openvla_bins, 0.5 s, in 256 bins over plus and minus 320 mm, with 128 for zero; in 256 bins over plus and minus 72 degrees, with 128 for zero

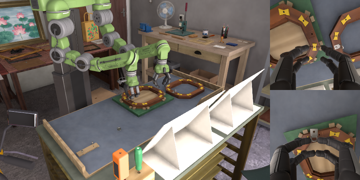R -19 44 1369, 2 89 46, -46 -40 79, 14, tips 19 -16 131, 18 14 131, -18 8 128, -18 -7 128. L 173 -37 1467, 1 89 46, 95 -15 26, 32, tips 19 24 146, 18 -24 147, -18 -24 147, -18 24 147. Base. Camera 1633, -2 -89 -46

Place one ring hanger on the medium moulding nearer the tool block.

129 129 139 128 114 121 0 128 128 128 128 128 128 128 128 128 128 128 128 128 128 128 128 128 128 65 128 128 128 128 128 128 128 128 128 128 128 128 128 128 128
